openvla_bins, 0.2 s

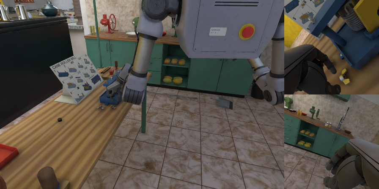R 600 -238 1122, -15 62 77, 42 -66 62, 14, tips 15 32 124, 22 61 125, 5 61 125, -11 40 66, -27 38 60. L -178 35 1127, 1 97 26, 95 7 -30, 13, tips 15 -27 124, 22 -66 125, 5 -43 74, -11 -40 66, -27 -38 59. Base. Camera 645, 1 -88 -48

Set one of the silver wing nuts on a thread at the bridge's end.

128 128 128 128 128 128 36 128 128 128 128 128 128 128 128 128 128 128 128 128 128 128 129 128 127 121 137 126 34 128 128 128 128 128 128 128 128 128 128 128 128 128 128 128 128 128 128
